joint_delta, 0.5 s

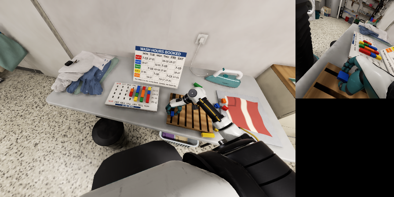R joints -3 46 107 82 -80 -43, 345 -303 778, -22 14 -97, 52 86 0, 34, tips 15 22 124, 23 71 125, 7 71 125, -10 40 66, -22 40 59. Torso joints 328. Base. Head -17 52. Camera 85 -27 1419, 55 -18 -81, -30 -95 1

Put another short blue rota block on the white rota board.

R498502501500502499488t500506500i500493500m500491500r500500500l500500499 B500500500 E500499
